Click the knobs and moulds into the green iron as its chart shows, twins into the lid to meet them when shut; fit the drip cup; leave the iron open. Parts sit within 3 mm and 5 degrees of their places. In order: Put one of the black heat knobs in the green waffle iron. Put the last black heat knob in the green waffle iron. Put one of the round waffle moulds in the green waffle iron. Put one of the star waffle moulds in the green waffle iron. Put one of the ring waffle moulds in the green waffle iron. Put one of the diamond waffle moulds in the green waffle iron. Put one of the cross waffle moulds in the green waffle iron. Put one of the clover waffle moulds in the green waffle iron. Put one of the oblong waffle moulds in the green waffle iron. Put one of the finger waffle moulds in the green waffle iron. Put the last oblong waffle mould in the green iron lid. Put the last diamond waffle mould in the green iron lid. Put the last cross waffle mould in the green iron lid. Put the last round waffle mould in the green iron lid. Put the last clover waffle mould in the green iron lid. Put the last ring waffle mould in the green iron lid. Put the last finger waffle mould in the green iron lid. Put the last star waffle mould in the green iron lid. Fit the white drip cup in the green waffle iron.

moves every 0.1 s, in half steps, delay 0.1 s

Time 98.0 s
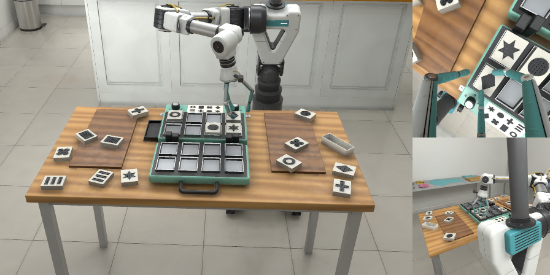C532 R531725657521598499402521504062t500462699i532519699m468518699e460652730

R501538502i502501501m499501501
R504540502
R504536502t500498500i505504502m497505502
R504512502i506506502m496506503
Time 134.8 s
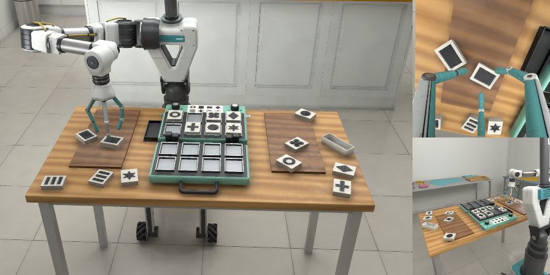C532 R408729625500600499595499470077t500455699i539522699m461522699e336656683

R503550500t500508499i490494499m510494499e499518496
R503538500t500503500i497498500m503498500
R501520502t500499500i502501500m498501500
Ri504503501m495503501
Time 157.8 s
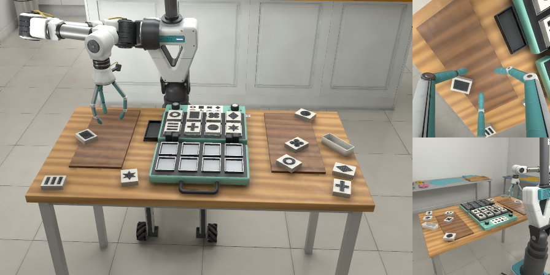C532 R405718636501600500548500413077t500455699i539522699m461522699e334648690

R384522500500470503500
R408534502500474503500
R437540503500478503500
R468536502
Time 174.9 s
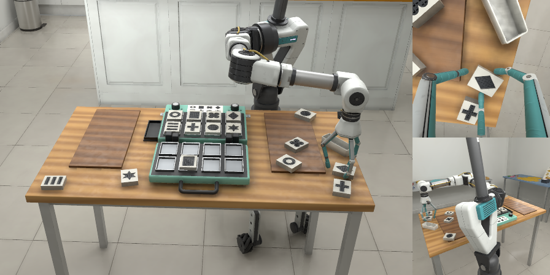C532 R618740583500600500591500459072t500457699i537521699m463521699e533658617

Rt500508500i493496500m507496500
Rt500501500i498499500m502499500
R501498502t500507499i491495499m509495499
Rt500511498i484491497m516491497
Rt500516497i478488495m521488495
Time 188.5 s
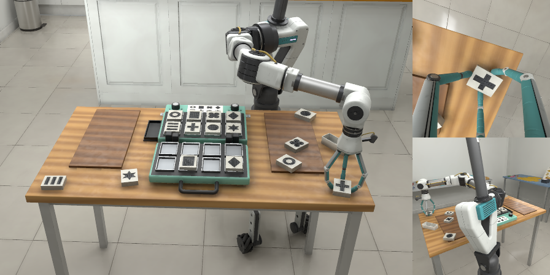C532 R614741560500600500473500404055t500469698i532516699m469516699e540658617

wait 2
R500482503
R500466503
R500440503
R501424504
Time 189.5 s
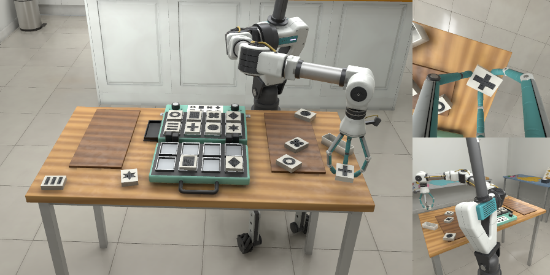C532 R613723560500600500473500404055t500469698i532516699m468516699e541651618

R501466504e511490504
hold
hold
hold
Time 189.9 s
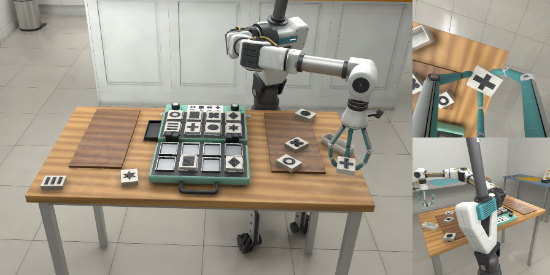C532 R613718560499600500473500404055t500469698i532516699m468516699e542648619

Ri478492495m522493495 B499497500
B496490500
B491479499
B486467498
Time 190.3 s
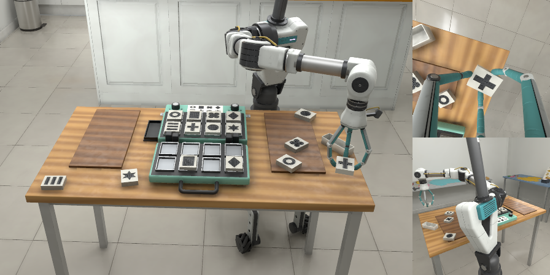C532 R612718560499600500473499404055t500470698i532516699m469516699e540647619

R490496500500500497500 B481457498
B478450498
B476445498
B475442497
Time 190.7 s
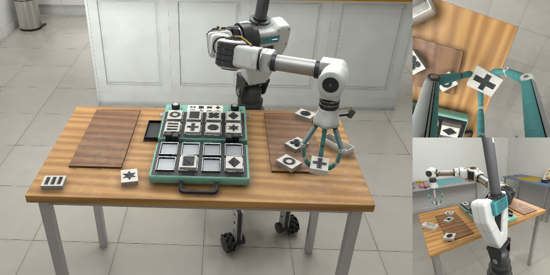C532 R588718560500600500472500404055t500470698i532516699m469516699e519648620

B474442497
B474444497
Ri477493495m522493495 B476447497
B478452498
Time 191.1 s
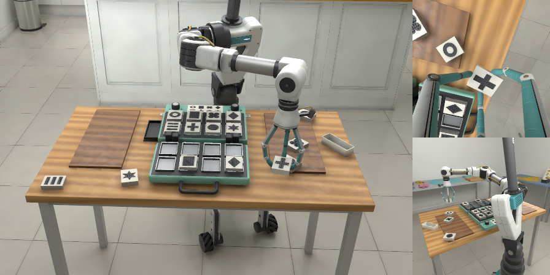C532 R558718561500600500471500404055t500470698i532516699m469516699e491648621

B482459498
B486468498
B491479499
R506496505 B495490499
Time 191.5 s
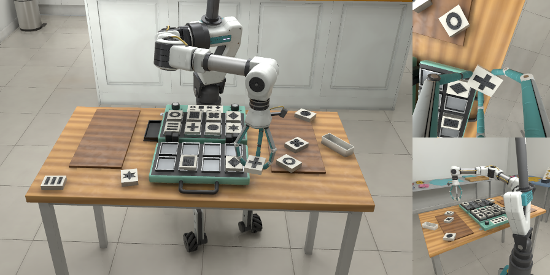C532 R539718561501600500470500404055t500470697i532517699m468516699e471648622

hold
hold
hold
Rt500507499m523493495
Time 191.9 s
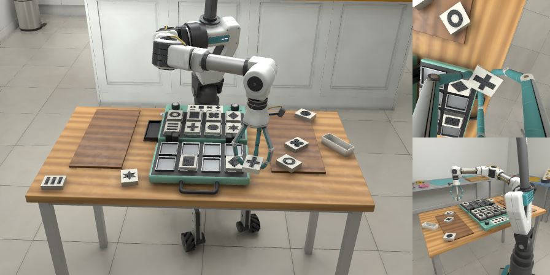C532 R539718562500600500470500404055t500470697i532517699m468516699e469647623

hold
hold
Rt500508499i477493495
hold
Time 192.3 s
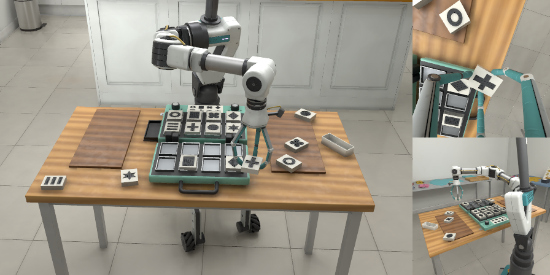C532 R538718561500600500470500404055t500470698i532517699m468516699e467648622

Rm524494494
hold
hold
R487496515500498500500t500507498i476493494m523492494
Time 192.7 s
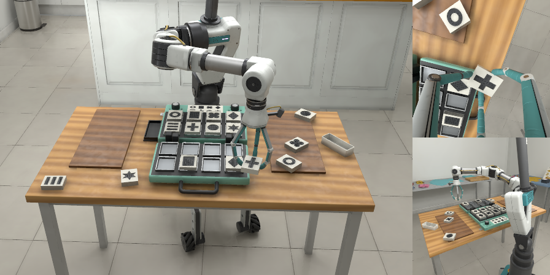C532 R538718561500600500470500404055t500470698i532517699m469517699e467648622

R470496530500496500500
R444496548500492500500
R426496564500490500500
R410496576500488500500m524493494e378492515
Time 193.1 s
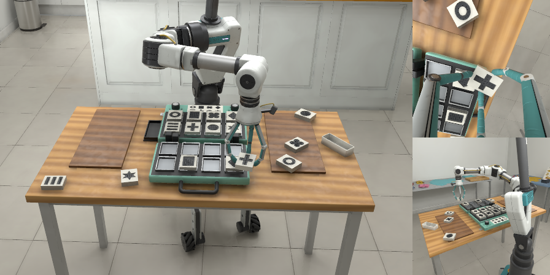C532 R531718567500600500474500404055t500471698i532518699m469517699e459647622

R405496583500486500500e374494523
R403496587500486500500t500506499e375500530
R403498587501486502500m523493494e384508533
R402498585501486502500e385510540
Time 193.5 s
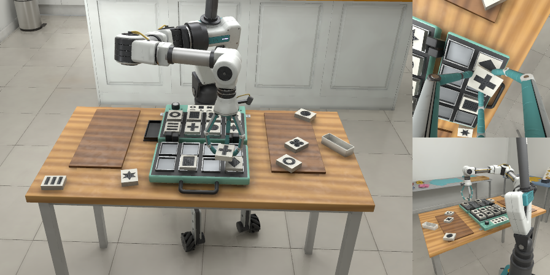C532 R514718581500600499482499402055t500470698i532517699m469517699e436645626

R402500585501486502500e391514545
R403504584501486502500m524493494
R408504580501488502500
R422512570503490500500
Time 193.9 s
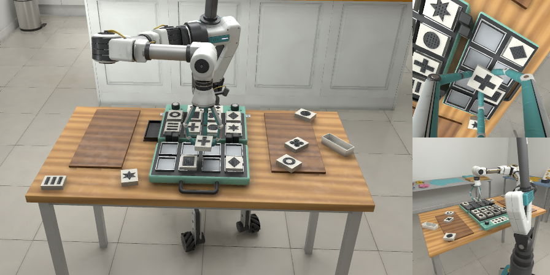C532 R496718596500600499490499400055t500470698i532517699m469517699e415647635

R442520552503492500500m523493494
R469520532501494502500
R487516515
R499510506i475493494m524493494
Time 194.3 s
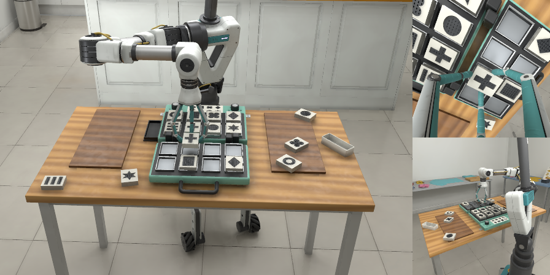C532 R486722605500600499495499400055t500470698i532517699m469517699e402652642

R501506502
R501502502i476494494
Rm523493494
hold
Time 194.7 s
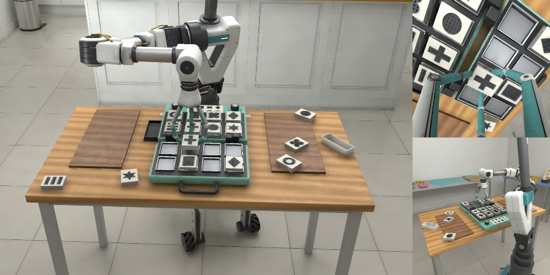C532 R486724605500600500495500400055t500470698i532518699m469517699e402653642

hold
R501508502499500498500m524493494
R502518499
R500524500496500498500
R500520500t500505499
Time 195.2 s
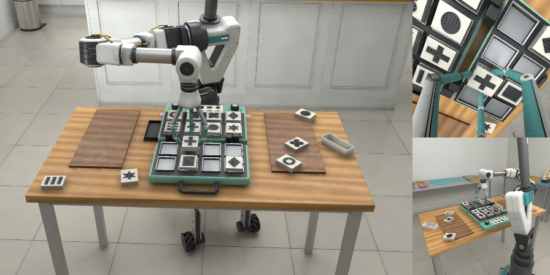C532 R486726604500600499495499400055t500470698i532518699m469517699e402654642

R500512503
R501506502500500500500t500504499i482495496m518495496
Rt500501500i494498499m506498499
Rt500499500i500501500m499500500
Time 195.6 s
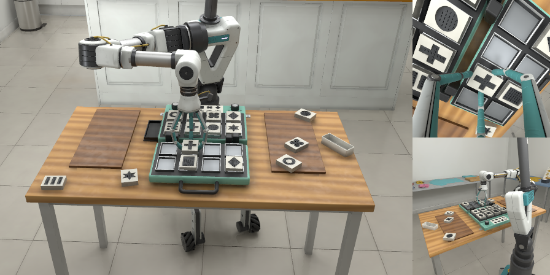C532 R486729604501600498496498400055t500470698i532518699m469517699e401656642

Rt500499500i501501500m499501500
Rt500498500i501501500m499501500
Rt500498500i501501500m498502500
Rt500493500i504503500m496503500
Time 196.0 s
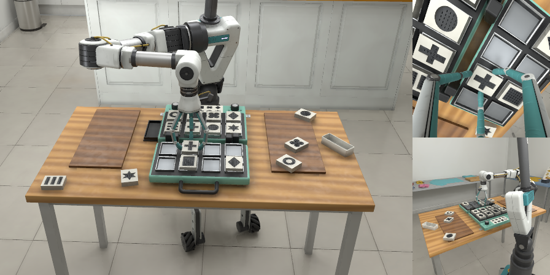C532 R486729604501600498496498400060t500468698i534518699m466518699e401656642

Rt500492501i504503500m496503500
Ri502502500m499502500
Rt500497501i499500500
R502494503
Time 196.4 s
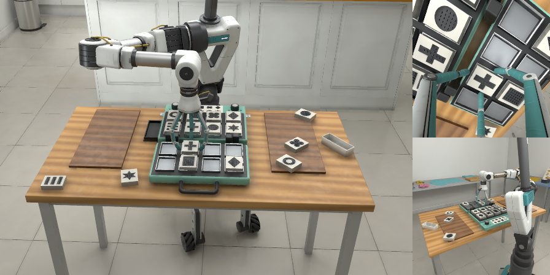C532 R486729604501600498496498400071t500460699i537521699m463521699e401656642

R502488503t500499500
R501478502e500488503
R500474500t500505500i494497500m506496500
R500474497t500502500i498499500m501499500
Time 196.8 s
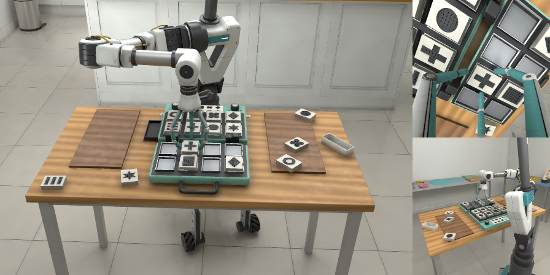C532 R486727604501600498495498400071t500459699i536521699m464521699e401655642

R501484494501500502500t500506500i495497500m505497500
R501492489i496498500m504498500
R501498489504500502500t500504500
R501502492t500504500i496498500m504498500
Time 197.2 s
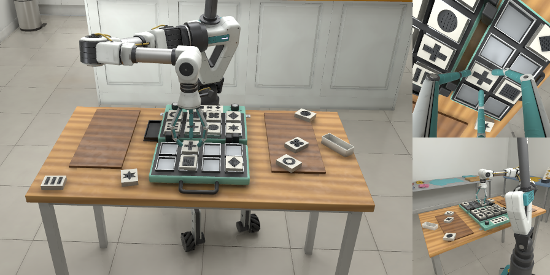C532 R486725602500600499496499400057t500465699i530518699m470518699e402653642

R500510497t500504500i496498500m504498500
R501520502t500502500m503498500
R500528503t500508499i489494498m510494498
R501534504t500501500i498499500m502499500
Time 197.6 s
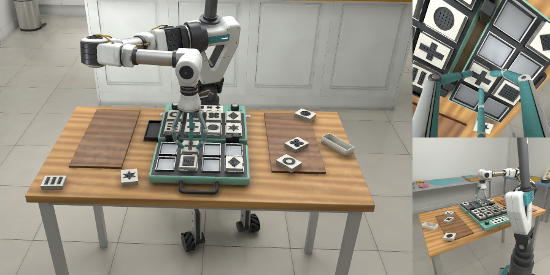C532 R486726601500600500496500400050t500469699i527516699m473515699e403654641

R501538502t500508499i491494498m509495498
R500534500t500511498i488493497m512493498
R500512500t500508499i492495498m508495499
R500490500t500501501i502501501m499500501
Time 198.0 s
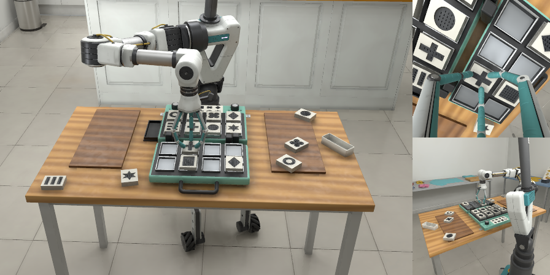C532 R486727602500600501496501400036t500471697i517510697m479513697e403654641

R499484498t500497502i512506503m492504503
Rt500496502i511506503m491505503
Rm495503501
hold
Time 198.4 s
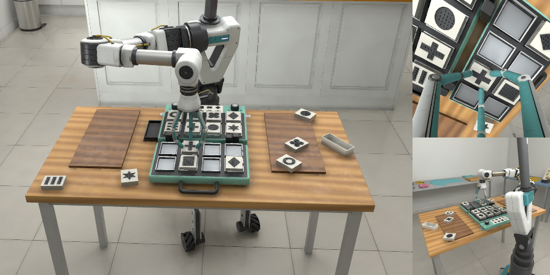C532 R485726601500600501496501400050t500468700i527516699m473516700e403654641

hold
R509480508
R519466515498496501500t500498500i502501500m498501500e509480496
R548460534498490501500e527472487
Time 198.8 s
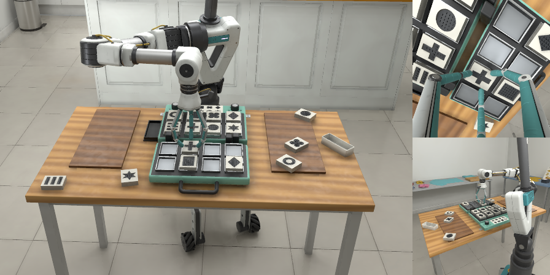C532 R486724602500600500496500400052t500468700i528516700m472516699e403654641

R577466552500482500500m498501500e545470476
R601474566500478500500t500498500i502501500m498501500e563468467
R610484575500476500500t500498500m498501500e573468464
R614492576500476500500t500497500i503502500m497502500e582472462
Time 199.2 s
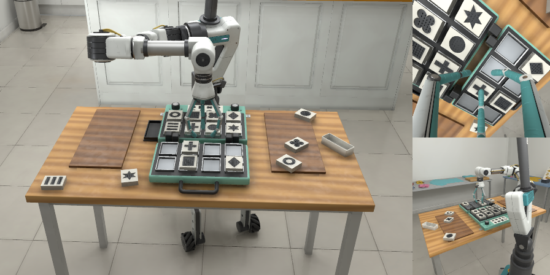C532 R500718611500600500507500400057t500465700i530518700m470517699e411648637

R612496578502474499500i502501500m498501500e588476463
R612498578502474499500t500497500i503502500m497502500e593476467
R612498578502474499500i502501500m498501500
R612498578500474500500t500496500i503502500m497502500
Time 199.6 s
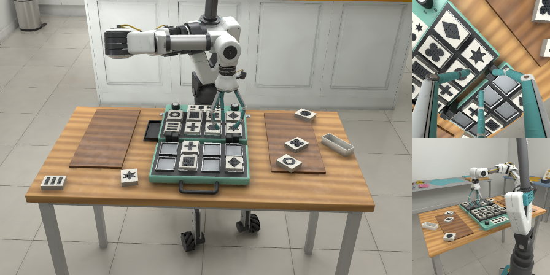C532 R520718624499600500522500403064t500462700i533519700m467519699e427642631

R614500576500474500500t500498500i502501500
R613498575500476497500t500496500i503502500m497502500e609484482
R612500578500476497500t500498500
R612498578500476497500t500496500i503502500m497502500
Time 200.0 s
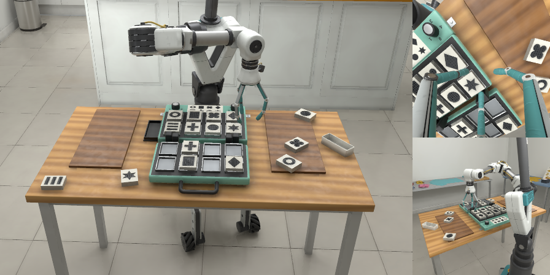C532 R541718637499600500538500407071t500458700i536521700m464521699e448638626

R614498576500474500500
R614498576500474500500i502501500e622498508
R613498575500474500500e619500514
R611500576502474499500e618502523
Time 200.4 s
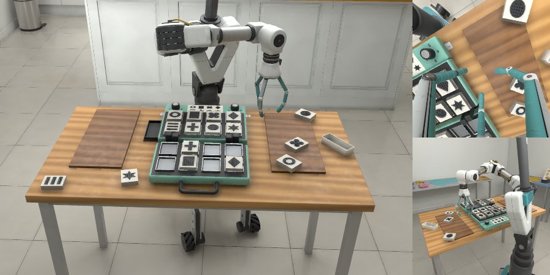C532 R561718651499600499552500415077t500455700i539522700m462522699e471636627

R612500578502474499500e617506528
R612502578500476497500e615508535
R611504576499476498500e614514541
R610512575499476498500e611518546
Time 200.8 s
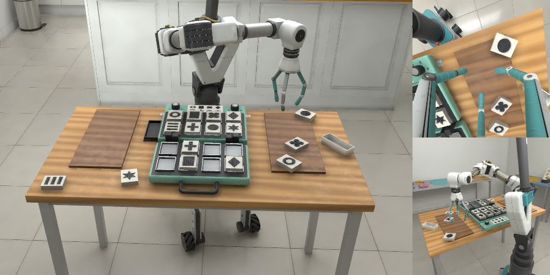C532 R582718664499600500565500424077t500455700i539523699m462522699e494636632

R605520571499476498500
R585534558499478498500
R559542541502482499500
R530540523
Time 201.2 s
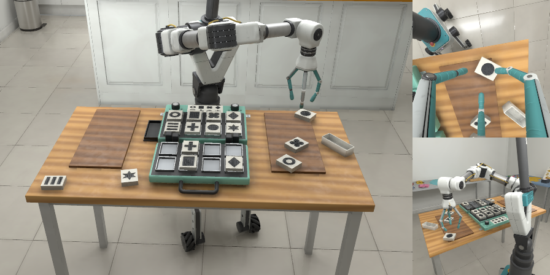C532 R599723676499600499575500434077t500455700i539523699m462522699e514640641

R512528509
R502516503
R500508503499500498500
hold
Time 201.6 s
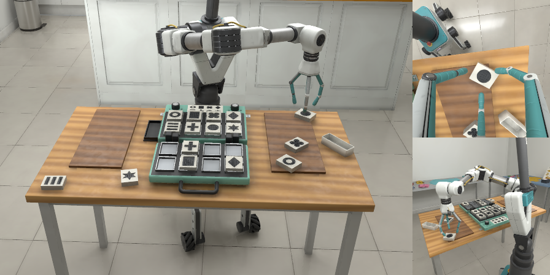C532 R602728678500600500577501436077t500455700i539523699m462522699e518644642

hold
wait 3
R498498501
R497498500
hold
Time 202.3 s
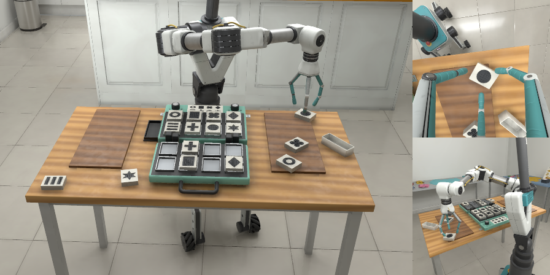C532 R602728678500600500577500436077t500455700i539523699m462522699e518644642

hold
hold
R498520504
R498540504t500502500i498499500m501499500
